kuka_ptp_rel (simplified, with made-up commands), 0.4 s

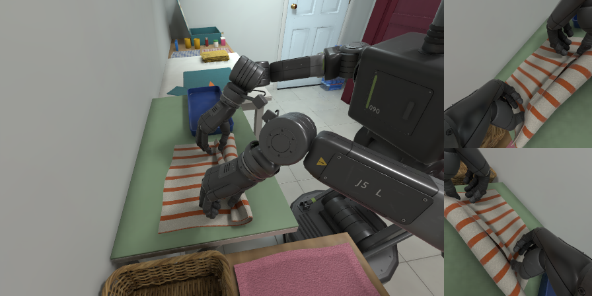R joints 88 29 -65 96 51 -88 52, 603 -92 889, 0 0 -100, 99 11 0, 17, tips 15 33 124, 21 64 125, 4 65 125, -13 66 122, -28 65 109. L joints 100 33 -81 87 70 -67 33, 633 96 890, 0 0 -100, -92 40 0, 15, tips 15 -33 124, 22 -64 126, 4 -61 125, -13 -64 122, -28 -66 110. Torso joints 169. Base. Camera 695 354 1264, -19 -75 -64, -96 28 -5

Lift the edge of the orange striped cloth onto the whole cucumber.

R: PTP_REL {A1 3.88, A2 -0.99, A3 1.63, A4 -2.18, A5 2.95, A6 -2.66, A7 -1.81}
R: GRIP(30.7)
R: SET_thumb({thumb_x 0.0, thumb_y -1.1, thumb_z 0.0})
R: SET_middle({middle_x -0.2, middle_y -1.4, middle_z -0.2})
R: SET_little({little_x 0.2, little_y 4.0, little_z 0.1})
L: PTP_REL {A1 3.17, A2 -1.27, A3 2.05, A4 -2.22, A5 2.82, A6 -3.53, A7 -1.85}
L: GRIP(27.2)
L: SET_thumb({thumb_x 0.1, thumb_y 0.4, thumb_z -0.2})
L: SET_index({index_x -1.2, index_y 0.5, index_z 0.1})
L: SET_middle({middle_x 0.0, middle_y -3.4, middle_z 0.7})
L: SET_ring({ring_x 0.3, ring_y -2.8, ring_z -0.5})
L: SET_little({little_x 1.3, little_y -2.5, little_z -1.2})
